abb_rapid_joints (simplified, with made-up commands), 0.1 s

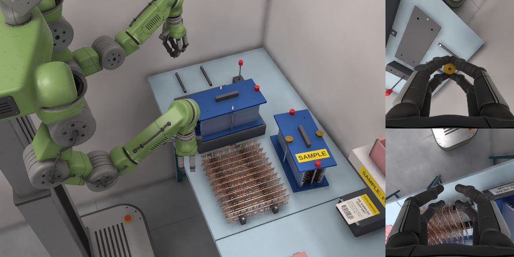R joints -8 -36 71 82 108 161 44, 393 -158 115, 0 -1 -100, 31 95 -1, 21, tips 18 -18 147, 18 18 146, -18 18 146, -18 -18 147. L joints 17 -1 76 44 105 165 34, 515 330 194, -1 0 -100, -59 81 0, 0, tips 19 6 147, 18 -5 147, -18 -6 146, -18 5 146. Torso joints 787. Base. Camera 163 -972 1278, 20 62 -76, 94 -33 -3
T_ROB_R: MoveAbsJ [-7.5,-36.0,70.9,82.4,107.6,161.3,43.6], v10, fine, tool0;
T_ROB_R: g_MoveTo 20.7;
T_ROB_R: Set_thumb [18.4,-18.4,146.6];
T_ROB_R: Set_index [18.4,18.3,146.4];
T_ROB_R: Set_middle [-18.4,18.3,146.4];
T_ROB_R: Set_ring [-18.4,-18.4,146.8];
T_ROB_L: MoveAbsJ [16.9,-1.4,75.9,43.6,104.6,165.1,33.9], v10, fine, tool0;
T_ROB_L: g_MoveTo 0.0;
T_ROB_L: Set_thumb [18.7,6.0,146.6];
T_ROB_L: Set_index [18.4,-5.0,147.1];
T_ROB_L: Set_middle [-18.4,-6.3,146.2];
T_ROB_L: Set_ring [-18.4,5.0,146.3];
Set_torso [786.7];
Set_base [0.0,0.0,0.0];

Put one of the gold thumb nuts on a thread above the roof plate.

T_ROB_R: MoveAbsJ [-7.5,-36.1,70.9,82.4,107.7,161.3,43.5], v10, fine, tool0;
T_ROB_R: g_MoveTo 21.3;
T_ROB_R: Set_thumb [18.4,-19.1,146.4];
T_ROB_R: Set_index [18.4,18.7,147.0];
T_ROB_R: Set_middle [-18.4,18.7,147.0];
T_ROB_R: Set_ring [-18.4,-18.8,147.0];
T_ROB_L: MoveAbsJ [11.9,2.2,83.2,32.7,104.1,165.8,49.3], v500, fine, tool0;
T_ROB_L: Set_thumb [18.6,-3.6,142.6];
T_ROB_L: Set_index [18.4,10.2,139.9];
T_ROB_L: Set_middle [-18.4,5.8,140.2];
T_ROB_L: Set_ring [-18.4,-7.9,140.3];
Set_base [0.1,0.0,0.0];
